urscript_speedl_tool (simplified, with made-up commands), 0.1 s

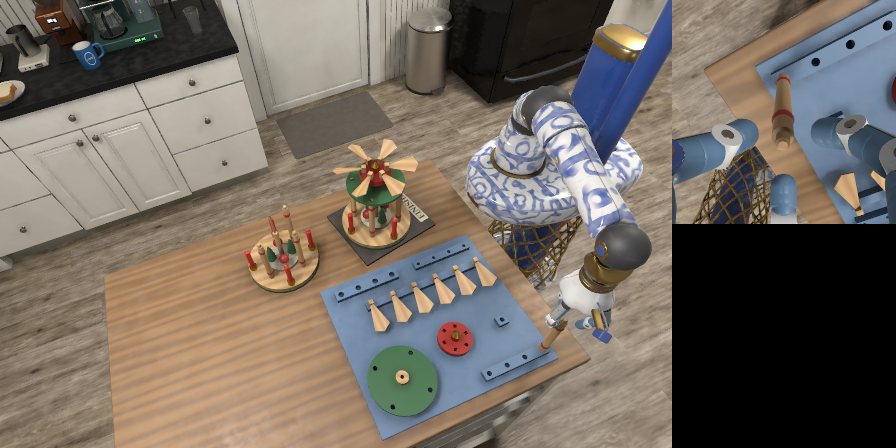R 402 838 379, 0 100 0, -81 0 58, 38, tips 0 -27 147, 24 14 147, -24 13 147. Base. Camera 1033, -7 79 61, 100 8 0

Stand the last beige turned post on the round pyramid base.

speedl(in_tool([-0.002, -0.002, 0.080, 0.00, 0.00, 0.00]), a=5)
rq_move(205)
set_thumb([0.000, 0.010, 0.000])
set_index([0.000, 0.000, 0.000])
set_middle([0.000, 0.000, 0.000])
set_base([0.000, 0.000, 0.00])
